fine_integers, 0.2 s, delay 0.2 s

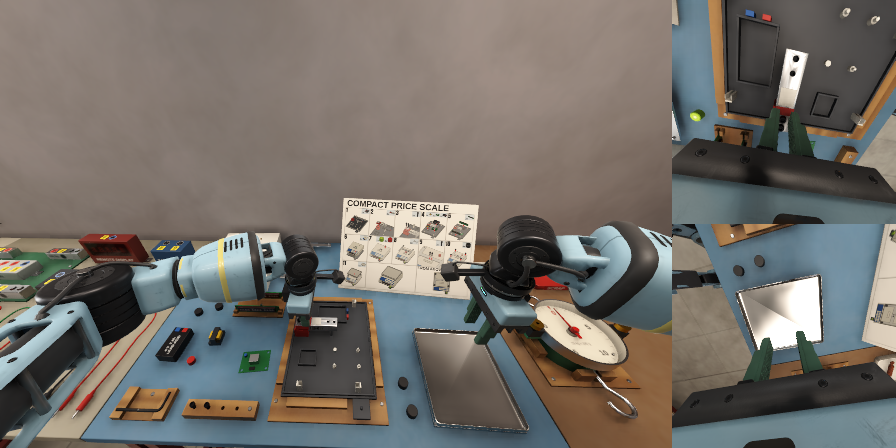R 388 -265 185, 0 1 -100, 100 1 0, 33. L 471 91 79, -1 -1 -100, -100 2 1, 14. Base. Camera 119 3 600, 84 3 -55, 3 -100 0
38827,-26507,18488,-22073,-22322,-122,3329,47127,9056,7936,21884,-22431,-1,1389,0,0,0

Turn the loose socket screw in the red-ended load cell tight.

38848,-26494,18497,-22077,-22322,-128,3277,47470,9069,7946,27701,-14699,11,1389,7,4,0
